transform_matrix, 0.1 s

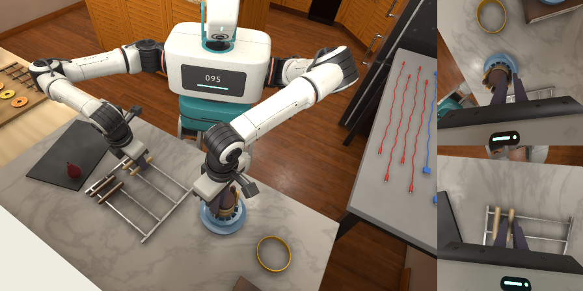R 362 -196 906, -18 10 -98, 47 88 0, 14. L 504 76 990, 0 0 -100, 85 -52 0, 17. Base. Camera 812 98 1618, -63 -6 -77, -15 99 5
right matrix: -0.866 0.468 -0.177 0.362 0.458 0.884 0.097 -0.196 0.202 0.003 -0.979 0.906; gripper: 0.014
left matrix: 0.523 0.852 0.001 0.504 0.852 -0.523 -0.004 0.076 -0.003 0.004 -1.000 0.990; gripper: 0.017
base: 0.000 0.000 0.000

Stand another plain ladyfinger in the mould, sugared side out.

right matrix: -0.866 0.468 -0.177 0.363 0.458 0.884 0.097 -0.196 0.202 0.003 -0.979 0.921; gripper: 0.010
left matrix: 0.523 0.852 0.002 0.504 0.852 -0.523 -0.005 0.076 -0.003 0.004 -1.000 0.994
